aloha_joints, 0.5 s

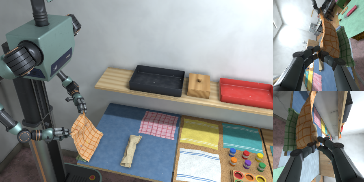R joints -61 1 98 129 -45 -138, 154 -113 967, 78 56 -29, 36 0 93, 0, tips 0 -6 146, 12 4 148, -12 1 146. L joints -55 6 95 120 -53 -128, 152 97 965, 64 -73 -24, -35 0 -93, 0, tips 0 4 145, 12 -3 147, -12 -3 147. Torso joints 939. Base. Camera 754 -1015 1975, -18 80 -56, 97 23 2
[-0.968, 0.097, 1.665, 2.098, -0.927, -2.227, 0.00, 0.000, 0.004, 0.145, 0.012, -0.003, 0.147, -0.012, -0.003, 0.147, -1.056, 0.020, 1.708, 2.257, -0.788, -2.409, 0.00, 0.000, -0.006, 0.146, 0.012, 0.004, 0.148, -0.012, 0.001, 0.146, 0.939, 0.000, 0.000, 0.000]

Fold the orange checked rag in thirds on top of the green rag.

[-0.915, 0.087, 1.562, 2.139, -0.973, -2.313, 0.00, 0.000, -0.013, 0.136, 0.012, 0.011, 0.140, -0.012, 0.010, 0.141, -1.006, 0.017, 1.612, 2.310, -0.836, -2.489, 0.00, 0.000, 0.011, 0.136, 0.012, -0.012, 0.140, -0.012, -0.011, 0.140, 0.939, 0.000, 0.000, 0.000]
